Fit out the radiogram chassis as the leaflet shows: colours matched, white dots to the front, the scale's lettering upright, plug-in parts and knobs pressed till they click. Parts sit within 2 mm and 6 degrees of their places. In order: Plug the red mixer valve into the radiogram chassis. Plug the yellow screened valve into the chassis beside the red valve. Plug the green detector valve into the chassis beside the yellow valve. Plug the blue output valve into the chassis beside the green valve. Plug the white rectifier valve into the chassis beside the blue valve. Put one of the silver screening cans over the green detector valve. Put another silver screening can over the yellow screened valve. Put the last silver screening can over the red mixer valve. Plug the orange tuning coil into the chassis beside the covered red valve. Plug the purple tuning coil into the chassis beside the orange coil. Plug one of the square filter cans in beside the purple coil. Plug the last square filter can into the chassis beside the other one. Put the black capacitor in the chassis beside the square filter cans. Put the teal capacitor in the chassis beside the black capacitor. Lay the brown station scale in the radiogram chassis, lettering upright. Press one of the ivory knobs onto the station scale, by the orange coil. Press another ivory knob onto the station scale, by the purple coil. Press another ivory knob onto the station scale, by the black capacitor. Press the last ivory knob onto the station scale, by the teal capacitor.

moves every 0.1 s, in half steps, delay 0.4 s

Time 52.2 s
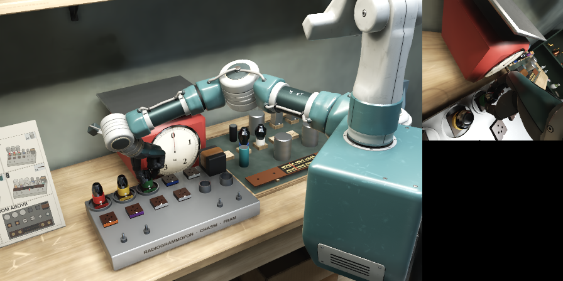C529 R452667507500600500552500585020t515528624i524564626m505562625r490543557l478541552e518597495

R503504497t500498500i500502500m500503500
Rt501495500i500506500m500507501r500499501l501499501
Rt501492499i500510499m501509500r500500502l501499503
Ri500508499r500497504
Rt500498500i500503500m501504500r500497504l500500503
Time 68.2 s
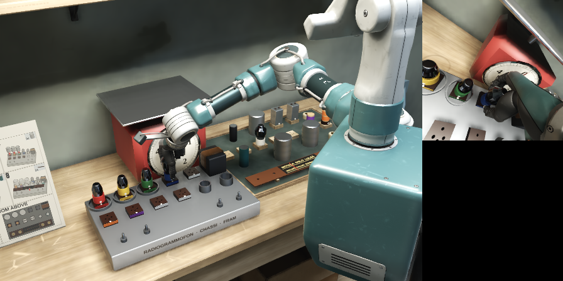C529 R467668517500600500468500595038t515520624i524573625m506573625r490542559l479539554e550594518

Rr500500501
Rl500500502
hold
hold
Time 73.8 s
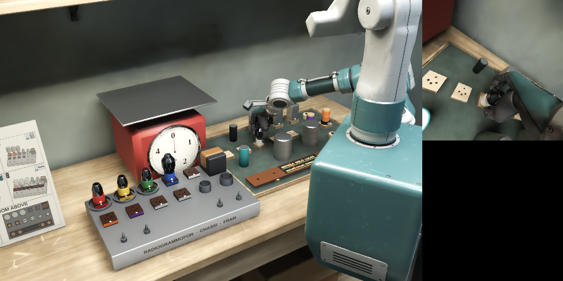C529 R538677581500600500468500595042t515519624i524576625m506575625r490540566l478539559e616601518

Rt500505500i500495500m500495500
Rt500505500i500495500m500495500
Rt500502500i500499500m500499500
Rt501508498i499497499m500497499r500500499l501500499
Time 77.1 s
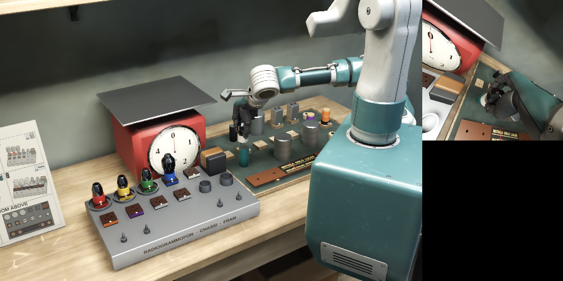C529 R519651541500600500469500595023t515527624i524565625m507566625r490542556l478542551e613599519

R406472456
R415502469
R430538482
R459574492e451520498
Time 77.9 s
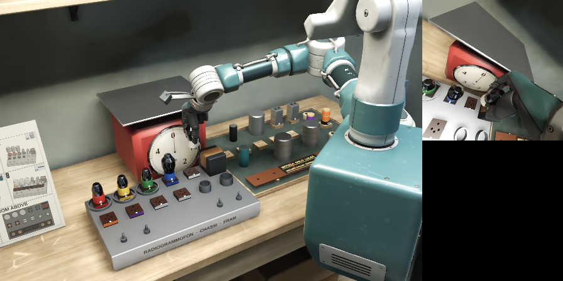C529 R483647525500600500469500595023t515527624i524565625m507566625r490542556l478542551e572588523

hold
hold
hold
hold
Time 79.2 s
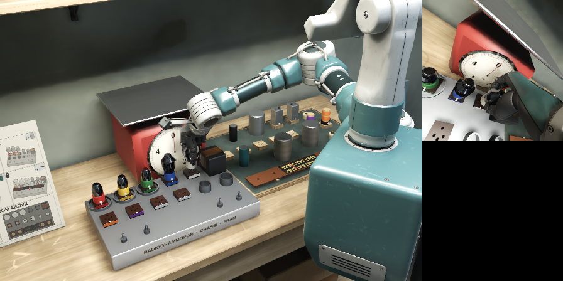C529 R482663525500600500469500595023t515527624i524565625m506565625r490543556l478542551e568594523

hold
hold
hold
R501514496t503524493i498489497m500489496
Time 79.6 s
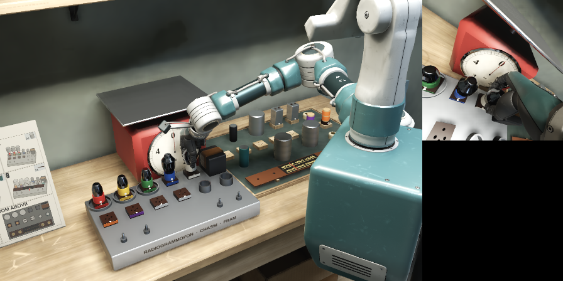C529 R481666525499600500469500595023t515527624i524565625m506565625r490543556l478542551e567595523

R501520496t503526492i498488497m500488496
R503524497m499488495
R503530497
R503534497
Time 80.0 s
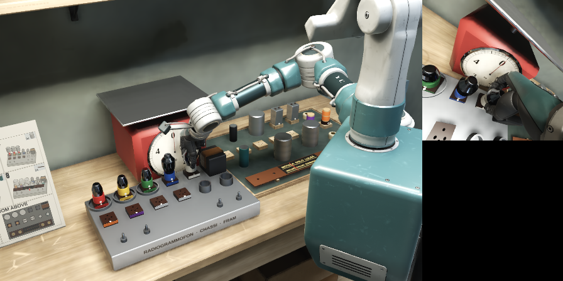C529 R481666525499600500469500595023t515527624i524565625m506565625r490543556l478542551e567595523

R505536497
hold
hold
R503520497
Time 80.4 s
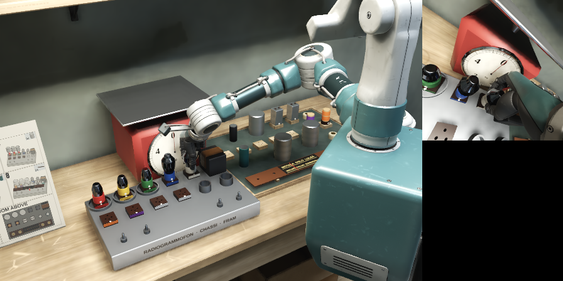C529 R481668525499600500469499595022t514527624i524564625m505565624r490543556l478542551e566596523

R503510497
R503508497
hold
hold
R503500497
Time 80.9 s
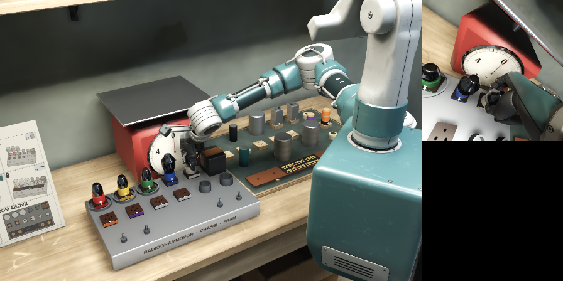C529 R481668525499600501469499595022t514527624i524564625m505565624r490543556l478542551e566597523

R503494497
R501492496
hold
hold
R501498496
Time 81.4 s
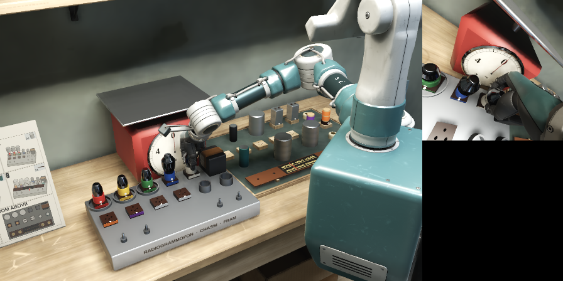C529 R481668525499600500469500595022t514527624i524564625m505565624r490543556l478542551e566596523

R501502496t502519494i499491497m501491497
R501504496t501507498i500497499m500497499
Rt500499500i500501500m500501500e496494499
Rt500499500i499501500
Rt500498500i499502500m500502500
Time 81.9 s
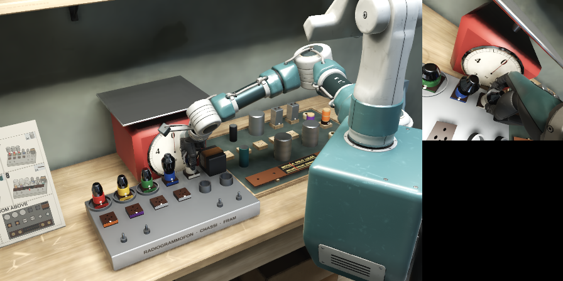C529 R481667525500600500469500595022t514528624i524564626m505565625r490543556l478542551e567596523

Rt500498500i500502500m500502500
Rt500494500i500507500m500506500r500499501l500499501
Rt501495500i500507500m501507500r500500503l500500503
Rt501497500i500505500m501505500r500498506l500499504
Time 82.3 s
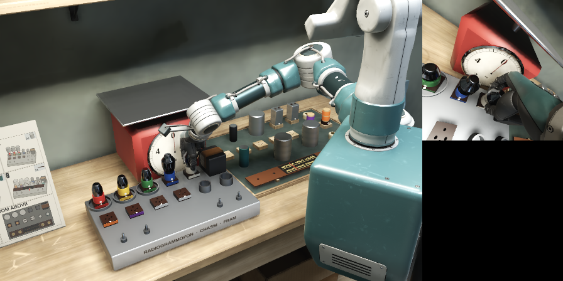C529 R481668525500600500469500595025t514526624i524566626m505567625r490543556l478542551e566595523

Rt501500500i500501500m501500500r500499503l501497504
Rt500498500i500502500m500501500r500497504l501498505
R501498496r500498504
R502498492m500502500
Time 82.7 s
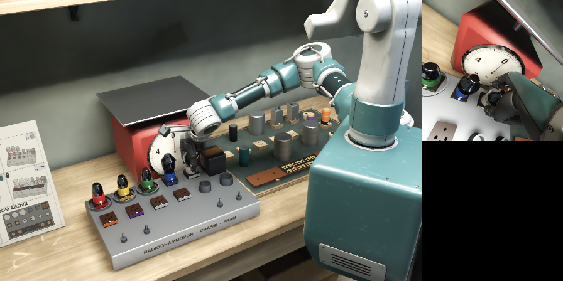C529 R481668525500600500469500595036t514521624i524572626m505572625r490542557l478541552e566596523

Rt500495500i500504500m500505500r500500502l500500502
Rr500501501
Rr500501501
hold
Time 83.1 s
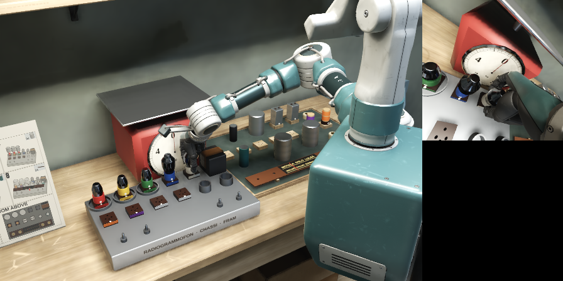C529 R481668525500600500469500595040t515519624i524575626m506574625r490540563l479539558e566595523

hold
R501494498
R502468499
R508438500t500498500i500502500m500502500
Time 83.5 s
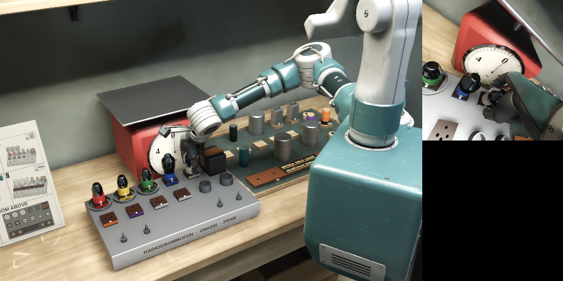C529 R481668524500600500469500595049t515515624i524579626m506579625r490540566l478539560e566595523

R534426512503504503500t500492500i500508500m500508500
R564436525505510504500t500489500i500511500m500511500
R591464537505514504500
R603486540507514506500e606508502
R608500546507514506500e610516494
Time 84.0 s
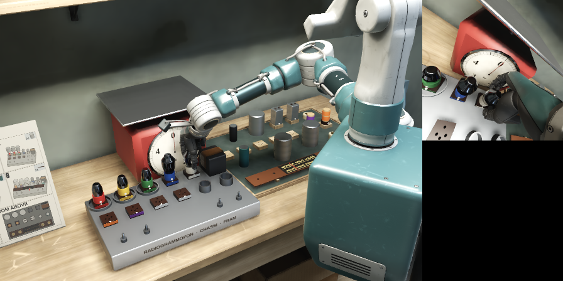C529 R482662525500600500469500595050t515514624i524579626m506580625r490540566l478539560e568594523

R604500549507516506500e610520488
R597504559507516506500
R588502571508516507500
R577504585508516507500
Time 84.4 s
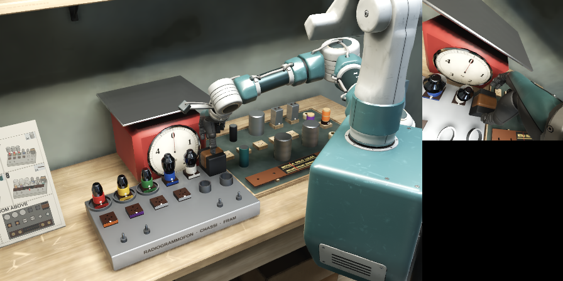C529 R498654532496600504477495597071t514504624i524590626m506590625r490540566l478539560e586593524

R566502594508518507500
R554502601508518507500
R542502606508518507500
R533500609508516507500
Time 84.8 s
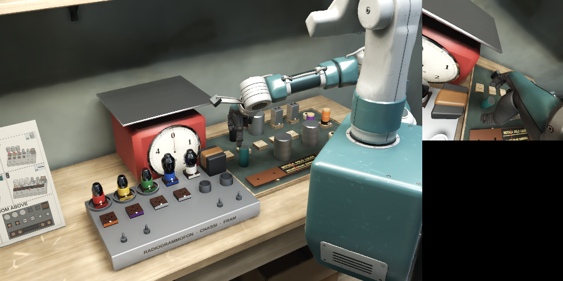C529 R518655545492599509488490599072t514504624i524590626m506590625r490540566l478539560e607597521

R527502610508516507500
R524500611508516507500
R522502611508516507500
R522500611508514507500
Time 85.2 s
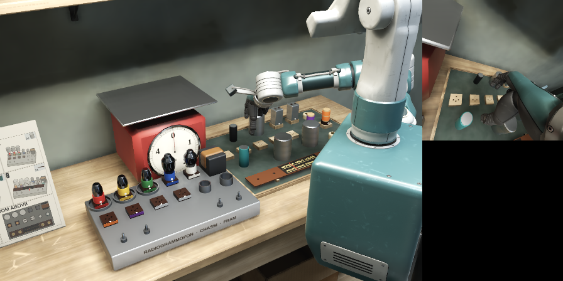C529 R530655566489598515501485599072t514504624i524590626m506590625r490540566l478539560e616600518

R519502606508514507500
R515508579507512504500
R507516548505508504500
R503512520
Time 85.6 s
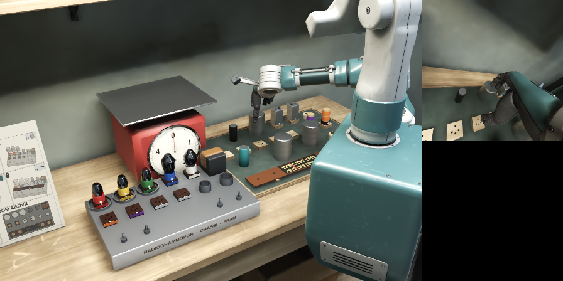C529 R535656589487597521513480597072t514504624i524590626m506590625r490540566l478539560e613600519

hold
hold
hold
hold
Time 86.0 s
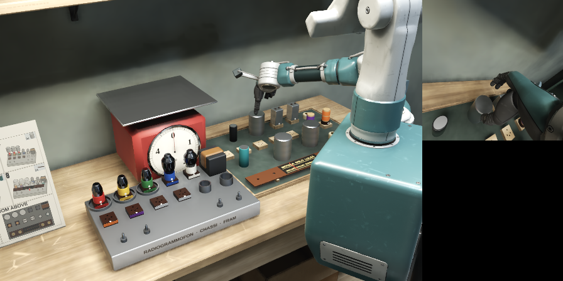C529 R538658607486595526521477595072t514504624i524590626m506590625r490540566l478539560e607600521

hold
hold
hold
hold
R499520496
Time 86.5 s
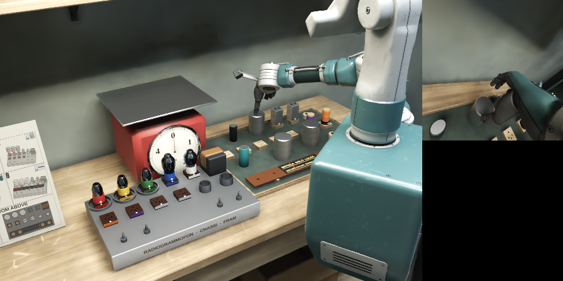C529 R538659608485595527522477595072t514504624i524590626m506590625r490540566l478539560e606601521

R498544493
R498556493
R499550496t500503500i500498500m500497500
R501540496t501505500i500496500m500495500
R503528497
R503514497t500505500i500496500m500495500
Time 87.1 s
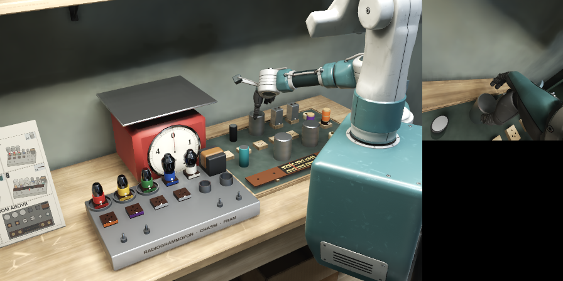C529 R538665607485595527522477595072t514504624i524590626m506590625r490540566l478539560e605601522

Rt500504500i500496500m500495500
Rt500504500i500496500m500495500
Rt500504500i500496500m500495500
Rt500499500i500495500m501500500
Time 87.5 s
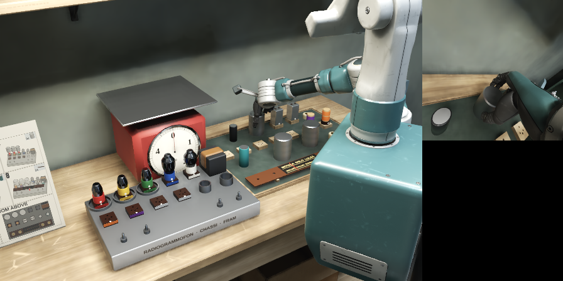C529 R538672607485595527522476595063t515508624i524586626m506586625r490540566l478539560e603604522

Ri500499500
Rt500505500i500499500m500498500
Rt501512499i499498499m500495499r500500497l501500497
Rt501515499i499495499m499493499
Rm500494499r500500497
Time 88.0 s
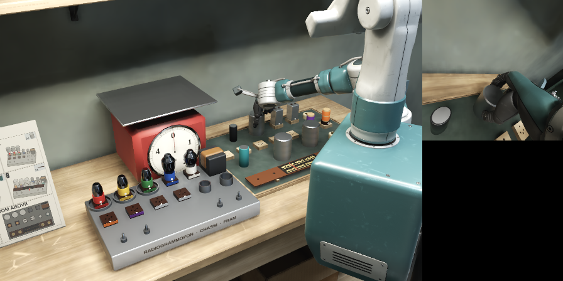C529 R538673607485595527522476595056t515510624i524582626m506581625r490540566l478539560e603604522

R499494496t500514499i500493500m500492499r500500497l501500497
R499476496
R498456491r500500497
R495444461r500500497l500500498
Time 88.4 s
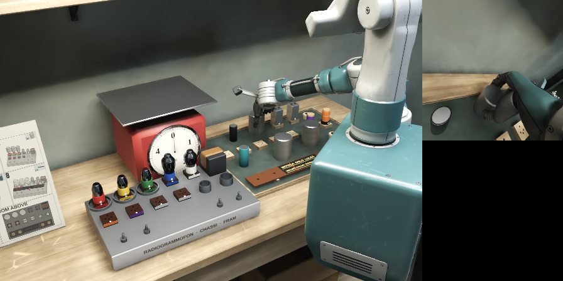C529 R538673607485595527522476595054t515512624i523581625m506581625r490540563l479539557e603604522

R488446426
R483452401r500501498l500500498
R481460393
R480466388
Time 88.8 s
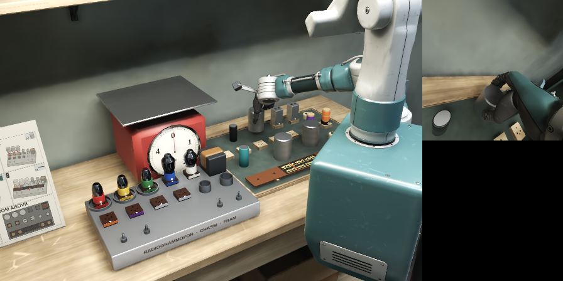C529 R537667606485595527522476595053t515512625i524581625m506580625r490540560l479539555e604603522

R480468388r499501499l500501499
R478468388
R476466389
R467466391t501514498r500501499l500501499
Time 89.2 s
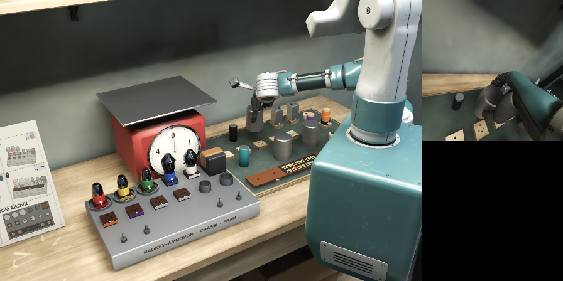C529 R534658587485595528522476595053t515512625i524581625m506580625r491541558l479539553e612601520

R460466395
R448466400
R440464406499502502500
R429464413
